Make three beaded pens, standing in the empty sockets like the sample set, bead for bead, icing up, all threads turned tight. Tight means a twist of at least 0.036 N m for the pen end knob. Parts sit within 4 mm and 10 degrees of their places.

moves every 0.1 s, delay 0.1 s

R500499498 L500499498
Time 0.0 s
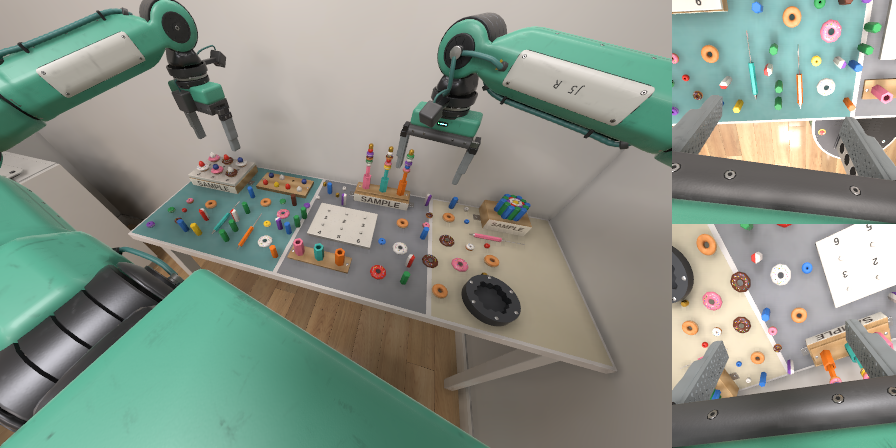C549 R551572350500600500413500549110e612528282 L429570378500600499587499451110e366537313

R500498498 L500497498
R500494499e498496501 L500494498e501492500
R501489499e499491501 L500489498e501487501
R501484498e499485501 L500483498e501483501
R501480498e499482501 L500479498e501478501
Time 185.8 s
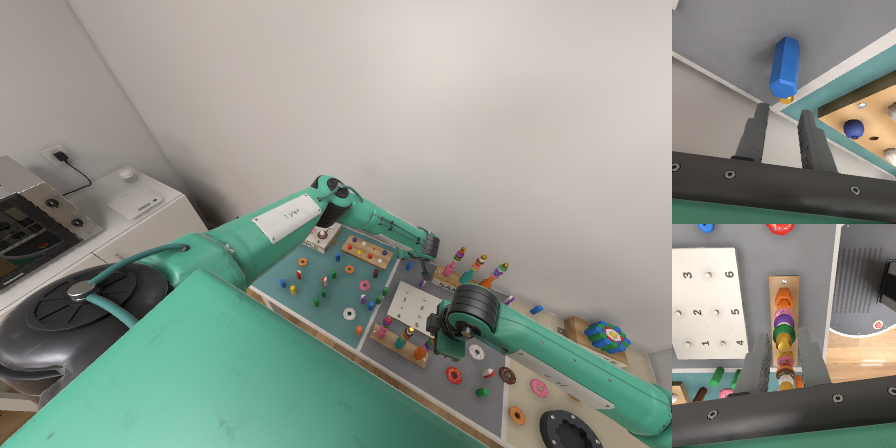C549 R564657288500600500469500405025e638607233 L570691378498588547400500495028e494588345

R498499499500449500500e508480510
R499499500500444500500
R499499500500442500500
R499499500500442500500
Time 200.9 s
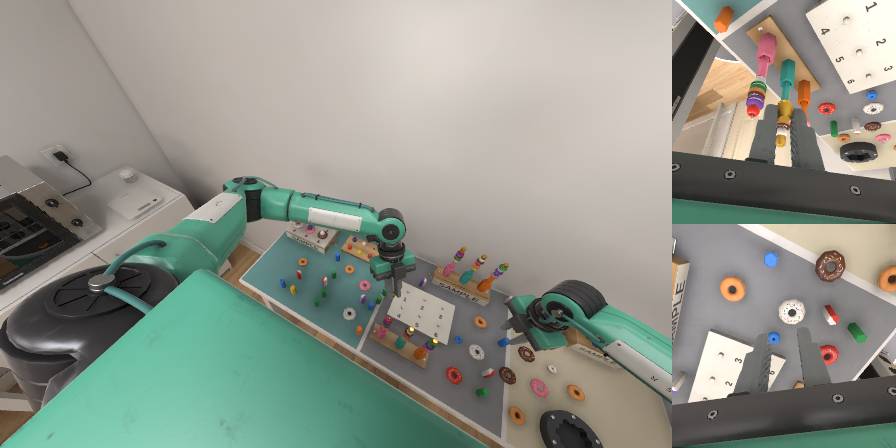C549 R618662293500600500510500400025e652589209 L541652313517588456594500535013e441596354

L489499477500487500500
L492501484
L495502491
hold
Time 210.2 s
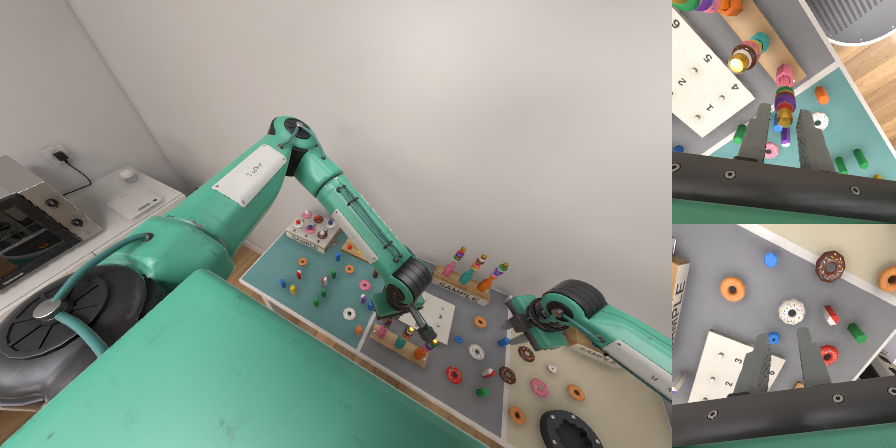C549 R618662293500600500510500400025e652589209 L537657302500600500405500467025e475562359

L499500500500439499500e490517501
L499500500500439499500
L498499500499440499500
L498499499499440500500e490520499
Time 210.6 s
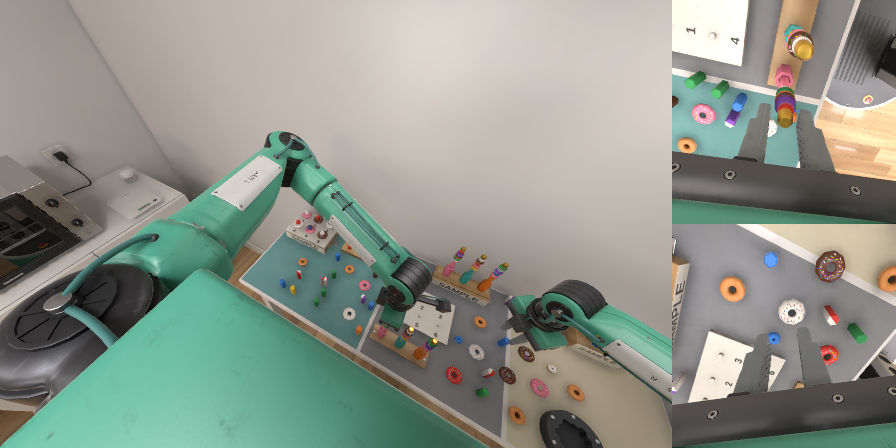C549 R618662293500600500510500400025e652589209 L537657302500600500464500407025e471570359

L498499500500439500500
L499499500500440499500
L499500499500440499500e490521497
L499500499500439499500
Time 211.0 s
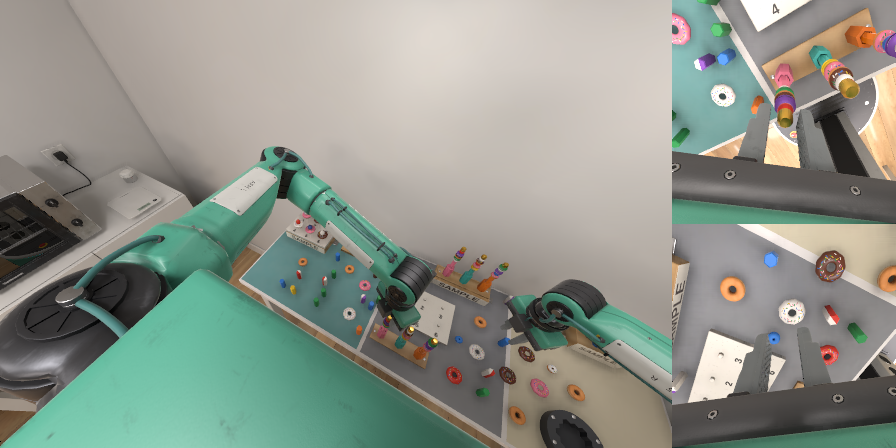C549 R618662293500600500510500400025e652589209 L537657302500600500547500412025e467579358

L499500500500440500500e492520496
L498500500499440500500
L499499500500440499500e491521494
L499499499500440499500
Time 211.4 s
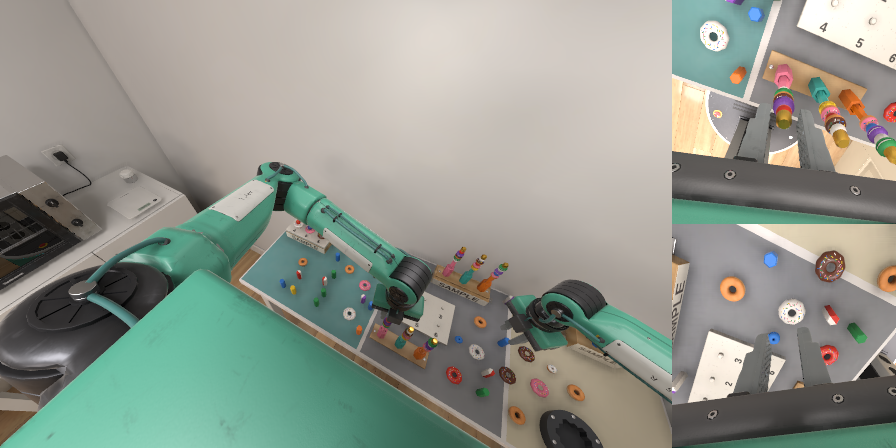C549 R618662293500600500510500400025e652589209 L537657302500600500598500479025e463588356

L499499500500445499500e493518494
L498500500500456500500
L498500500500472500483
L499499499500486499500
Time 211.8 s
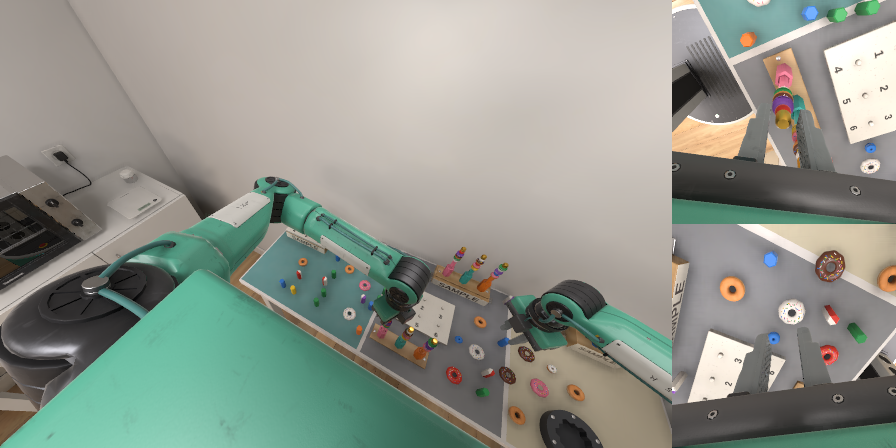C549 R618662293500600500510500400025e652589210 L537657302500600500585500552025e460595354

hold
hold
hold
hold
L499500500500512500500
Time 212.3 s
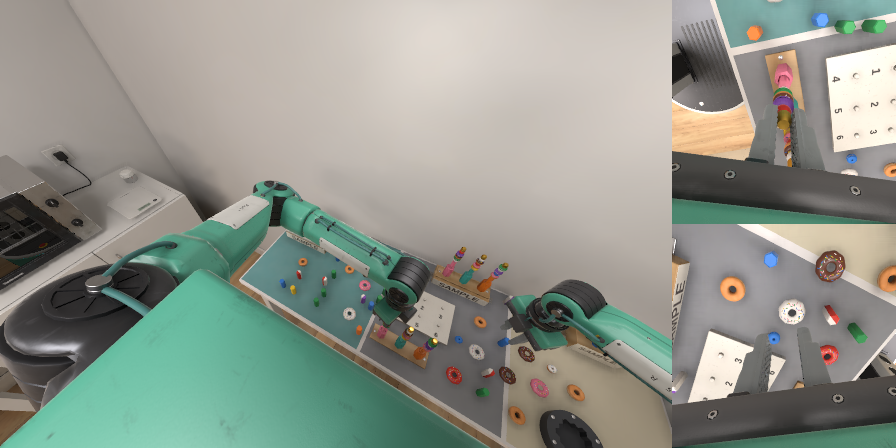C549 R618662293500600500510500400025e652589209 L537657302500600500578500563013e459597353

L499500500500526500500
L499500499500542500500e507482506
L499500499501553500500
L499500499501559500500
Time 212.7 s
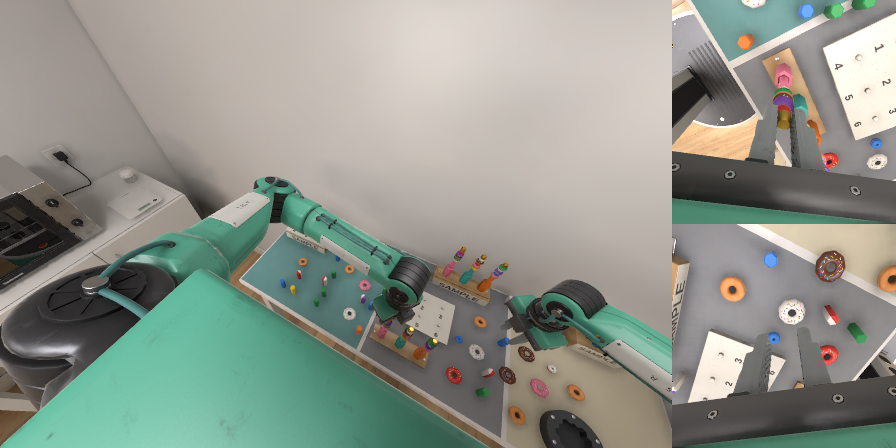C549 R618662293500600500510500400025e652589209 L537657302500600500594500533013e461593355

L499500499500561501500e509477507
L499500500500560501500
L498499500500560500500
L498499499500560500500e509478504
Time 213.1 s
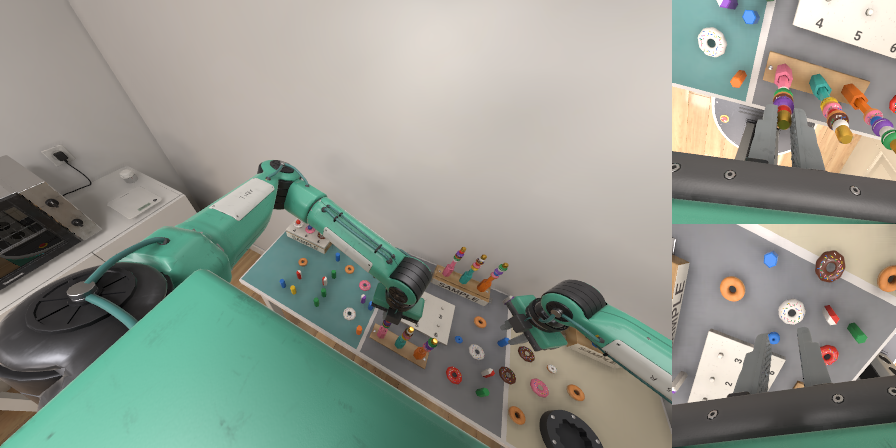C549 R618662293500600500510500400025e652589210 L537657302500600500587500451013e465584357

L499499499501560500500
L499499499501560500500
L499499499500560501500e510479502
L499499499500561501500
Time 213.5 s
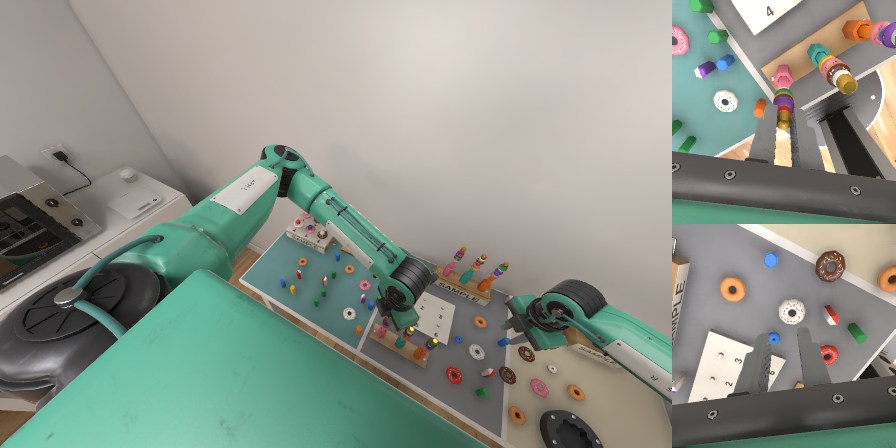C549 R618662293500600500510500400025e652589209 L537657302500600500519500402013e468575359

L499499500500560500500e509479501
L498499500500560500500
L498499499501561500500
L499499499501560500500e513480498
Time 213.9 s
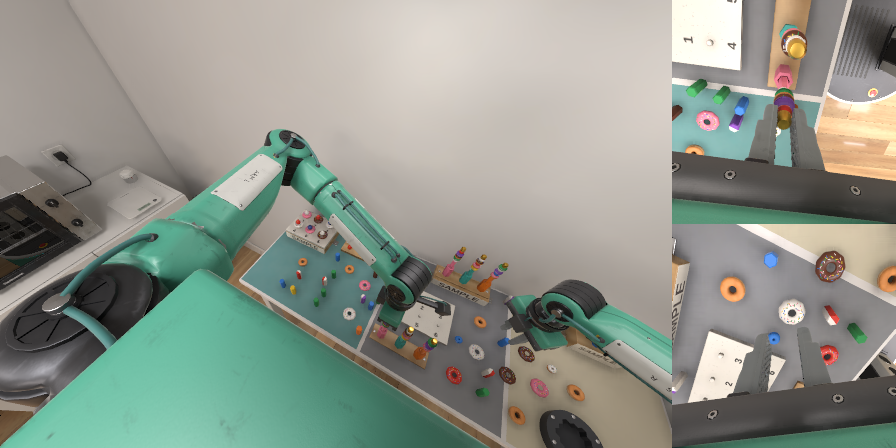C549 R618662293500600500510500400025e652589209 L537657302500600499430499429013e473565359

L499499499500561500500
L499499500500560500500
L499500500500560500500e511482498
L499499500501560500500
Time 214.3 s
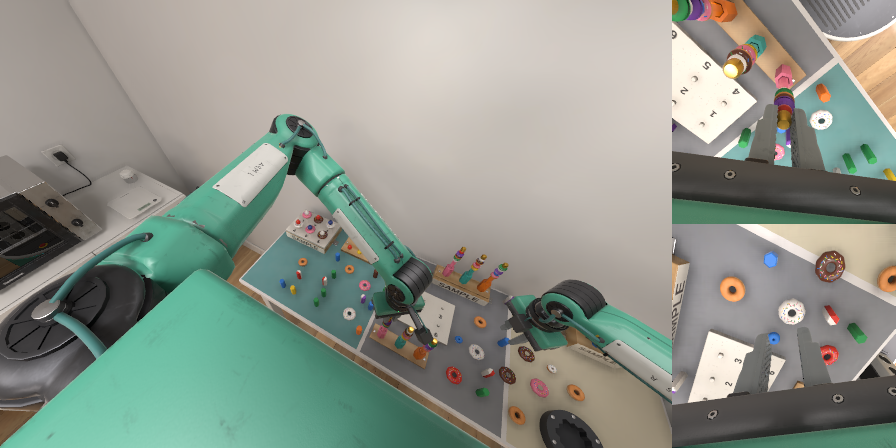C549 R617662293500600500510500400025e652589209 L537657302500600500400500496013e477559359

L499499499500561500500
L499499499500560500500
L498499499500561500500e511483495
L498499499500560500500
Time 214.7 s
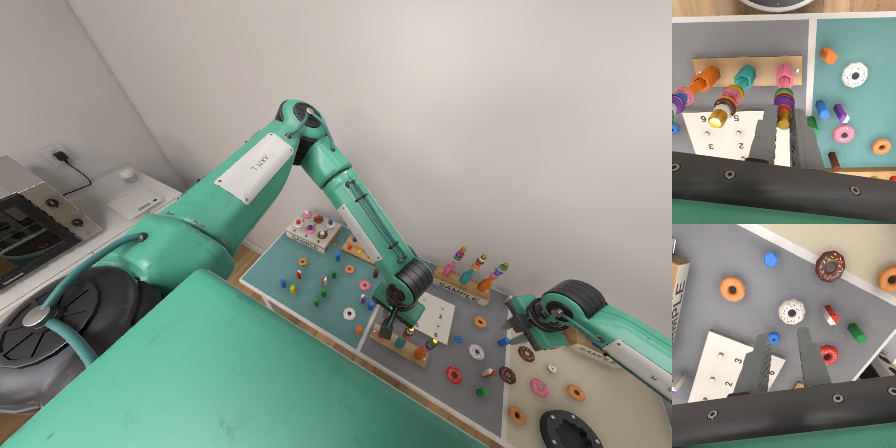C549 R618662293500600500510500400025e652589209 L537657302499600500432500574013e481552357

L499499499500560500500
L499499499500560500500e511484494
L499499500500558500500
L499499499500546500500
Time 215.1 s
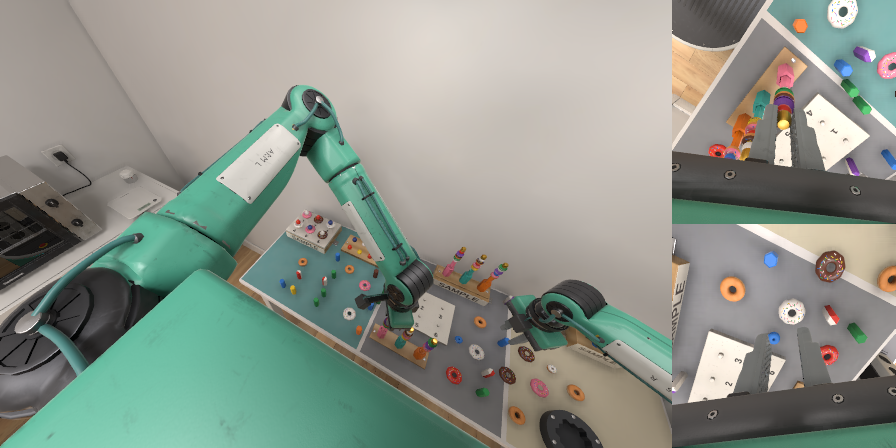C549 R617662293500600500510500400025e652589209 L537658302499600500522500598013e487544354

L498499499500531500512
L498499499500516500500
hold
L499500500500501499500
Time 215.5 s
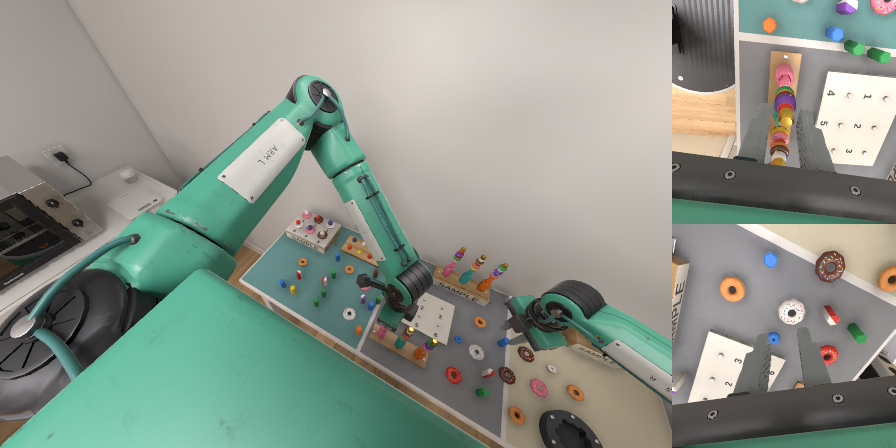C549 R617663293500600500510500400025e652589209 L537658302499600500557500582025e488542353

L499500500500498499500
L498499500500488500500
L498499499499475500500
L499499499499459500500e493510504
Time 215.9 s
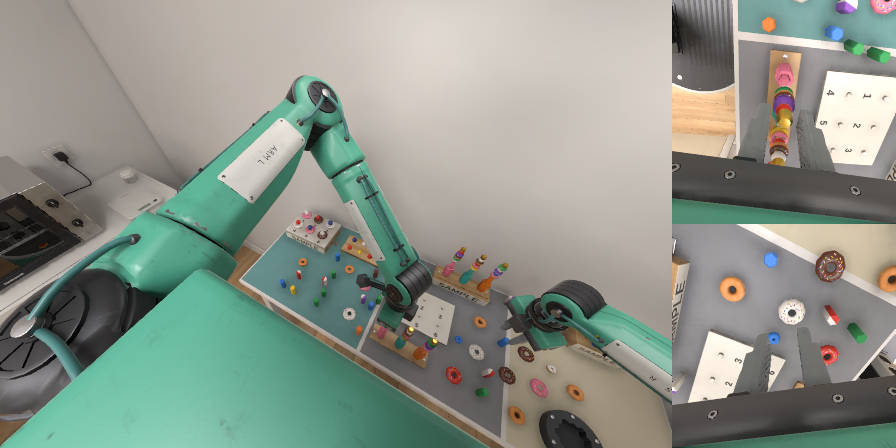C549 R617663293500600500510500400025e652589210 L537658302500600500548500587025e487543354

L499500500500447500500
L499499500500441500500
L498499500500440499500
L498500500500439499500e489517505
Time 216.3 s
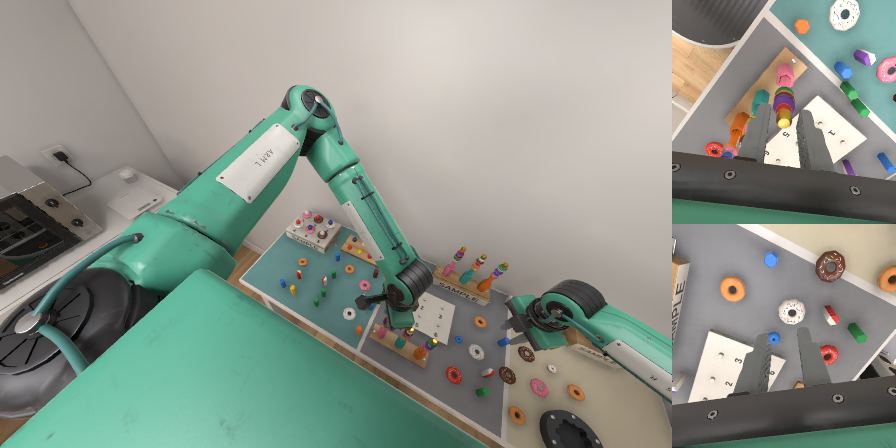C549 R617662293500600500510500400025e652589210 L537657302499600499475500597025e483549356

L499500499500440500500
L499499499500439500500
L499499500500440500500e490516504
L499499500500440499500
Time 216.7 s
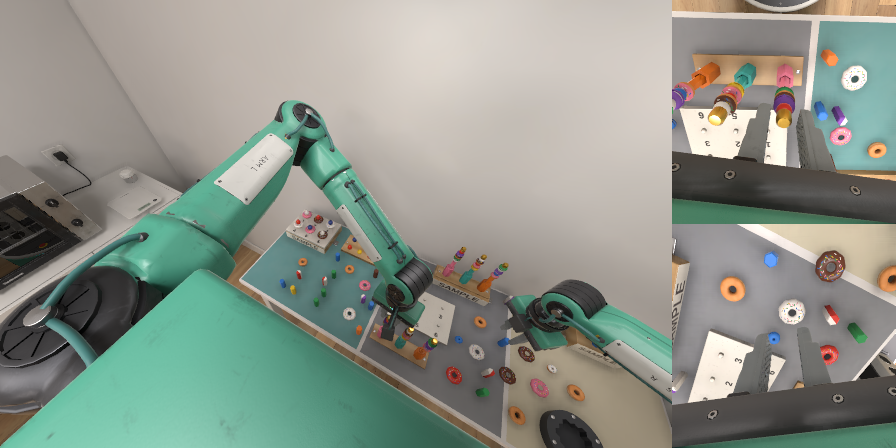C549 R617662293500600500510500400025e652589209 L537657302500600500410500544025e479556358

L498500500500440499500
L498500499500440500500e491518502
L498500500500440500500
L499499500500440500500
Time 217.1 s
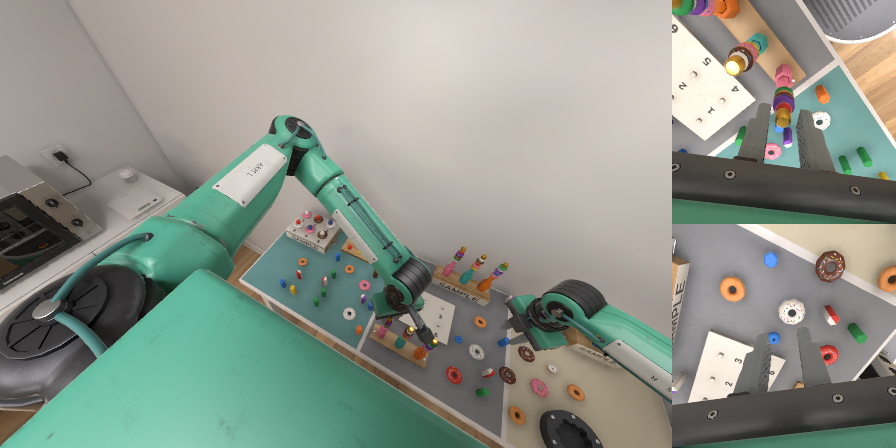C549 R618662293500600500510500400025e652589209 L537657302500600500404500471025e475561359

L499499500499440499500
L499499500500439499500e489518501
L498500499500440500500
L499500499500440500500
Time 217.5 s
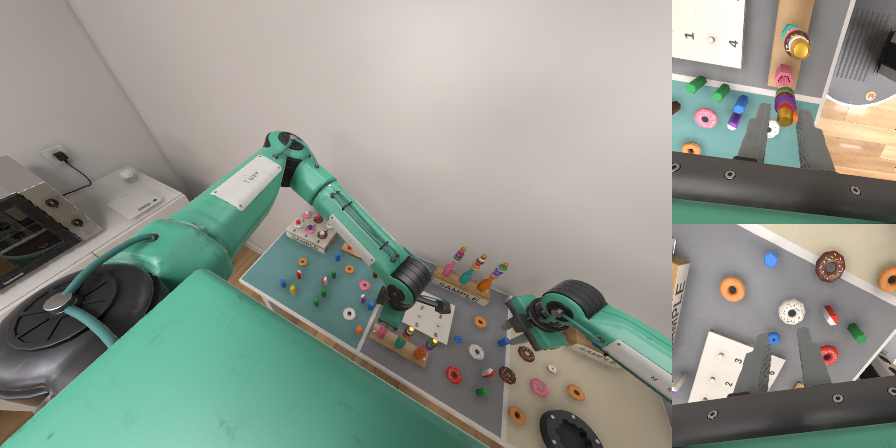C549 R618662293500600500510500400025e652589209 L537657302500600500460500408025e471569359

L499500500500439499500e489520499
L498499500500440499500
L498499499499440499500
L499500499499440499500e491521496
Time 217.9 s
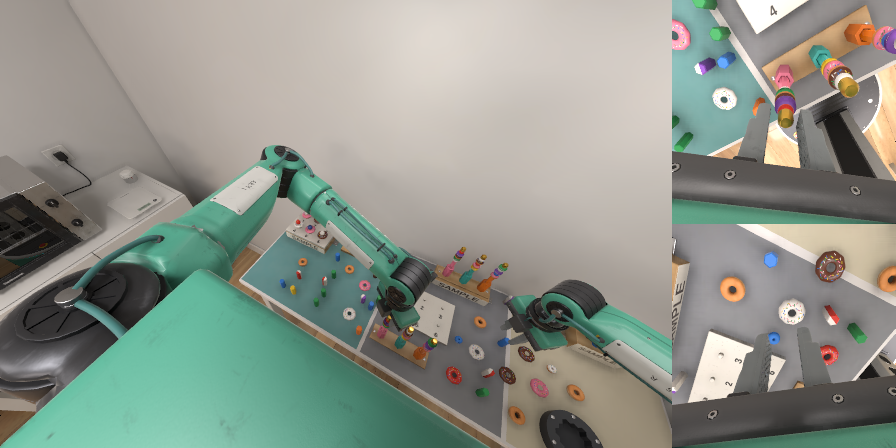C549 R618662293500600500510500400025e652589209 L537658302500600500544500410025e467578358

L499500500500439500500
L499499500500440500500
L498499500500440499500e491522494
L498499500500440499500
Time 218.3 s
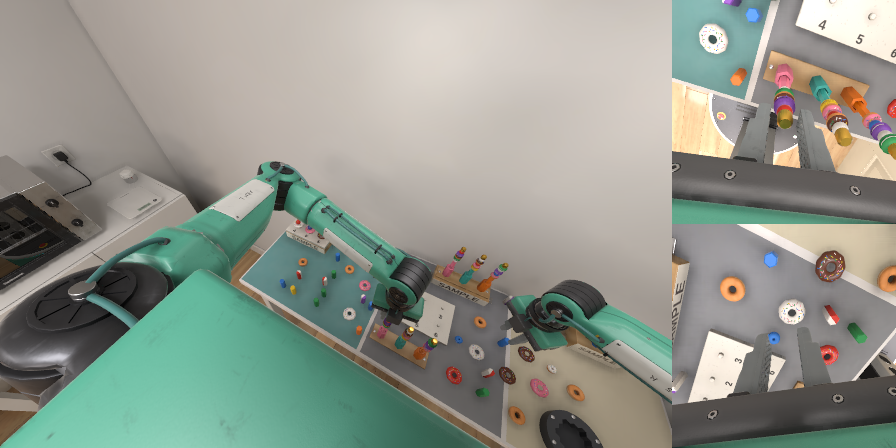C549 R618662293500600500510500400025e652589209 L537658302500600500597500475025e463587357

L498500500500442499500e493520493
L499500499500454500500
L499500499500469500483
L499499500500484500500
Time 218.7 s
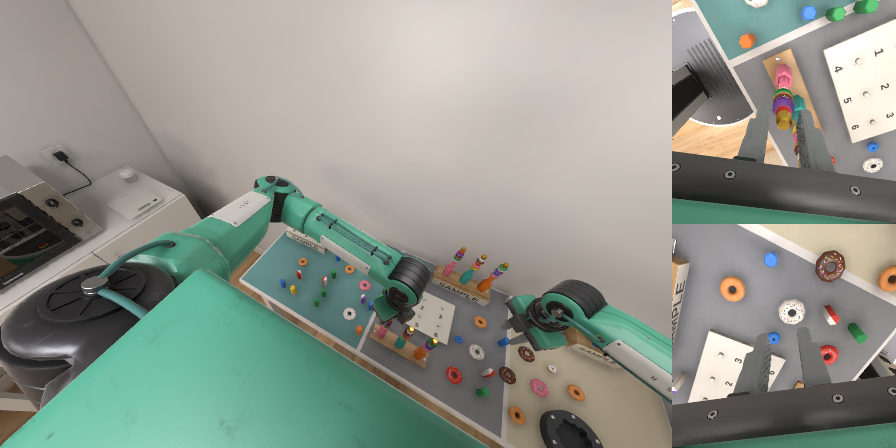C549 R618662293500600500510500400025e652589209 L537657302500600500586500551025e461595354

hold
hold
hold
hold
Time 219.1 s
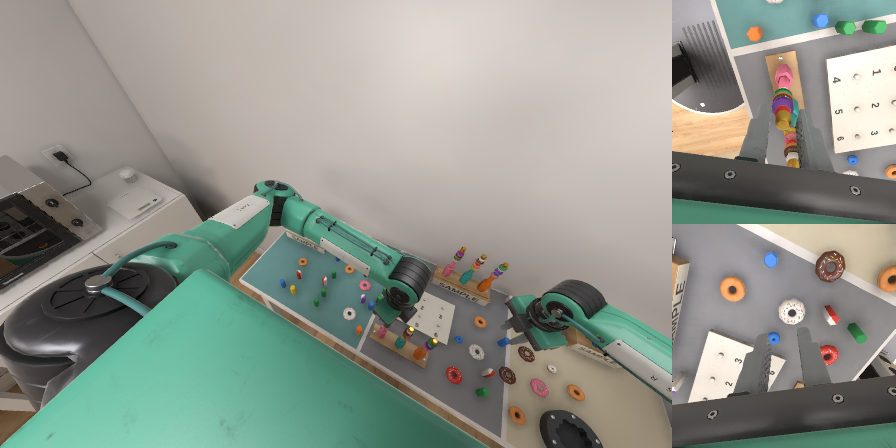C549 R618662293500600500510500400025e652589209 L537657302499600500578501562013e460597353

hold
hold
L499500499500512499500
L499500499500526499500e502489504
L499500499500542499500
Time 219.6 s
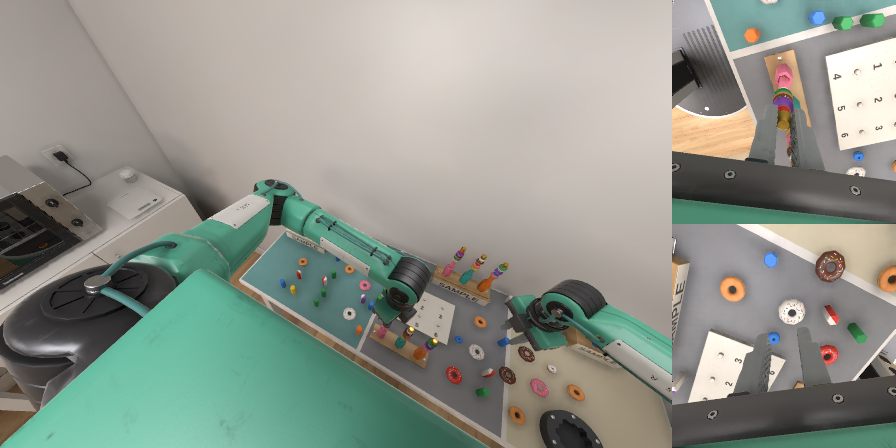C549 R618662293500600500510500400025e652589209 L537657302500600500585500553013e460596353

L499500499500553500500e507479507
L499500499500559500500
L499500499500558500500e509478506
L499500499500544500500
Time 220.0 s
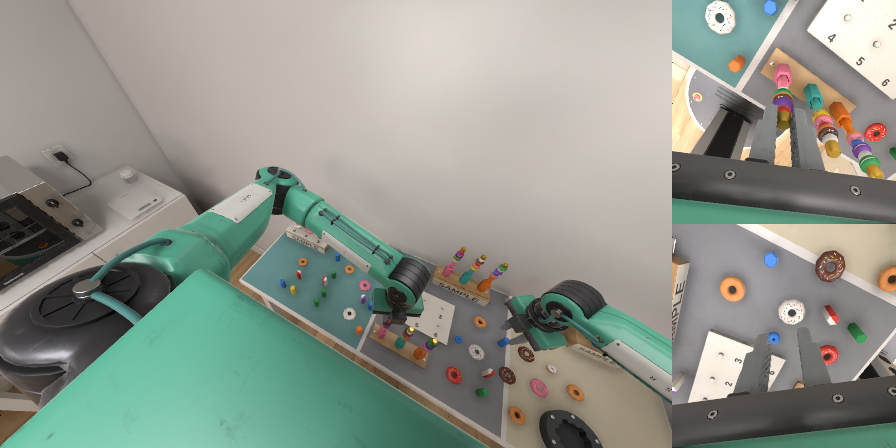C549 R618662293500600500510500400025e652589210 L537658302501600500596499472013e463587357

L498500500500530500500
L498500500500522500500
L499500499500520500500
L499500499500520500500
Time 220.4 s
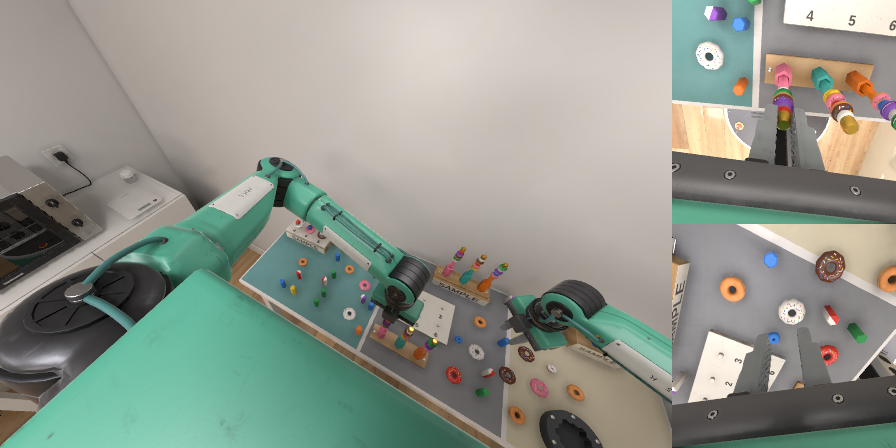C549 R618662293500600500510500400025e652589210 L537658302500600499581499441013e464584358

L499500499501522500500e506490502
L499500499500535500500
L499500499500550500500
L498500500500558500500e510478502
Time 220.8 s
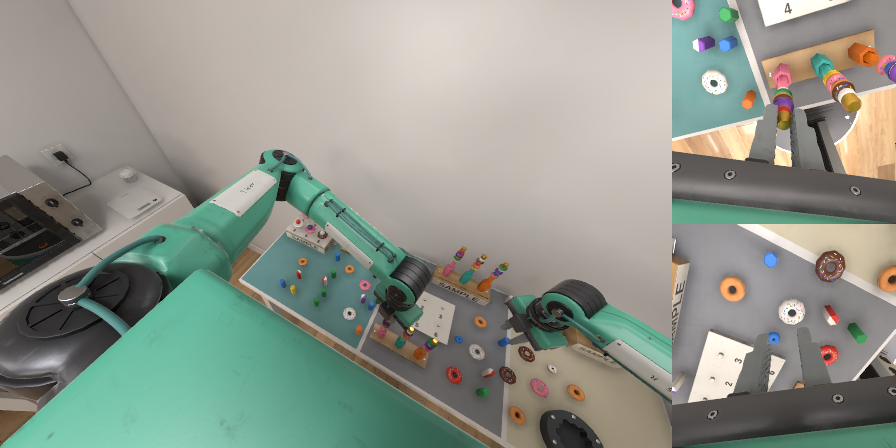C549 R618662293500600500510500400025e652589210 L537657302500600499549499413013e466579358

L498500500501561500500
L498500500501561500500
L499500499501560501500
L499499500500560501500
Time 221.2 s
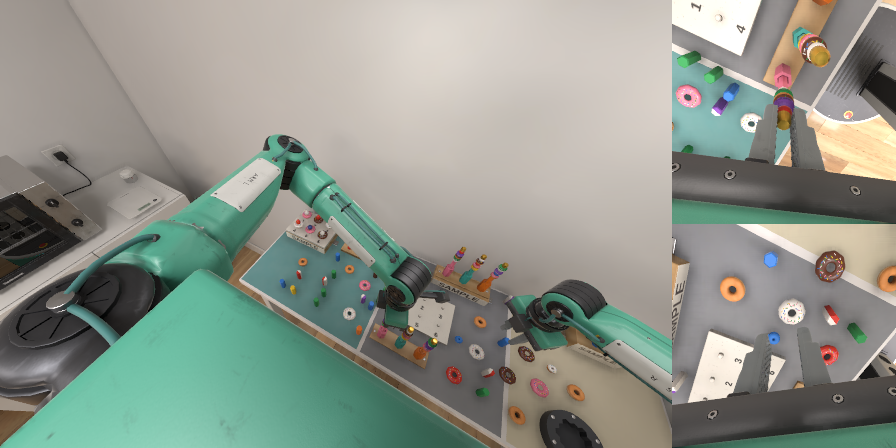C549 R618662293500600500510500400025e652589210 L537658302500600500466500406013e470571359

L499499500500561500500e511480499
L499500500500561500500
L499499499501560500500
L499499499501560500500e511481498
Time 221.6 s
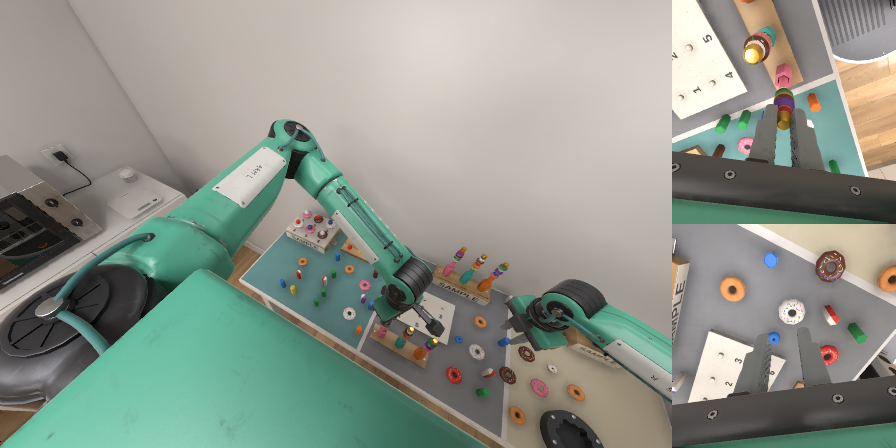C549 R618662293500600500510500400025e652589209 L537657302499600500406499465013e475563359

L498500499500560500500
L499499500500560500500
L499499499500561500500e511482496
L499500499500560500500
